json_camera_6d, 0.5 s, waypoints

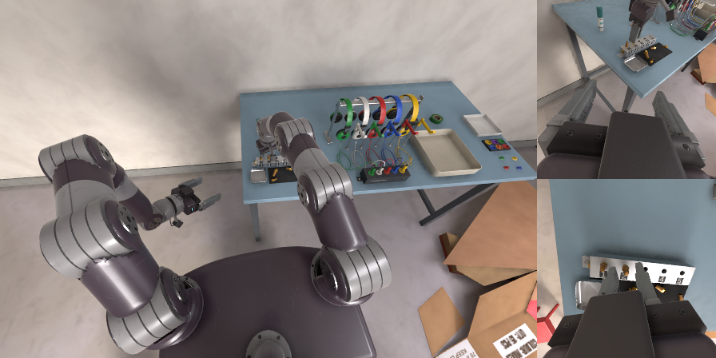R 2 -114 998, 3 37 93, 91 -40 13, 30. L -226 38 800, 58 -33 74, 75 57 -33, 94. Camera 844, 0 -54 -84
{"right": {"position": [0.002, -0.114, 0.998], "rotation": [-0.414, -0.841, 0.347, 0.910, -0.396, 0.126], "gripper": 0.030}, "left": {"position": [-0.226, 0.038, 0.800], "rotation": [0.315, -0.750, -0.581, 0.751, 0.572, -0.330], "gripper": 0.094}}

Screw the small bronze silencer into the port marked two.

{"right": {"position": [0.002, -0.115, 0.996], "rotation": [-0.537, -0.761, 0.364, 0.843, -0.469, 0.263], "gripper": 0.030}, "left": {"position": [-0.226, 0.038, 0.800], "rotation": [0.316, -0.750, -0.581, 0.751, 0.572, -0.330], "gripper": 0.094}}
